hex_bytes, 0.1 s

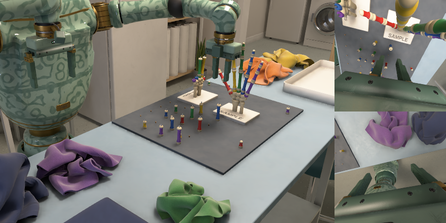R -309 351 946, 0 100 0, -66 0 -75, 110. L 193 413 1164, 0 100 -1, 76 -1 -65, 33. Base. Camera 1391, 1 43 90, 100 -2 0

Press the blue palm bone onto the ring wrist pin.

8008008008008008000008027FF8F3806818802B30800800800
